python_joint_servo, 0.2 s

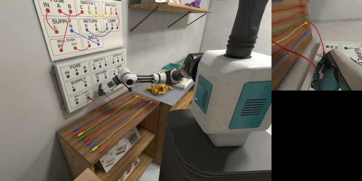R joints -1 58 111 48 -41 -47, 521 -450 939, 58 -43 -69, 60 80 1, 0, tips 18 35 106, 19 54 107, 6 43 72, -10 40 64, -21 39 57. Torso joints 339. Base. Camera 320 383 1404, -4 -88 -47, -100 4 0
arm.servo_j([-0.023, 1.011, 1.933, 0.838, -0.717, -0.828])
arm.gripper.move(0.000)
arm.move_thumb(0.018, 0.035, 0.106)
arm.move_index(0.019, 0.054, 0.107)
arm.move_middle(0.006, 0.043, 0.072)
arm.move_ring(-0.010, 0.040, 0.064)
arm.move_little(-0.021, 0.039, 0.057)
torso.move(0.339)
base.move(0.000, 0.000, 0.000)

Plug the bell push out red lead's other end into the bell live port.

arm.servo_j([0.000, 0.996, 1.914, 0.854, -0.730, -0.860])
arm.move_thumb(0.019, 0.043, 0.102)
arm.move_index(0.020, 0.046, 0.103)
arm.move_middle(0.006, 0.043, 0.069)
arm.move_ring(-0.010, 0.040, 0.061)
arm.move_little(-0.020, 0.039, 0.055)
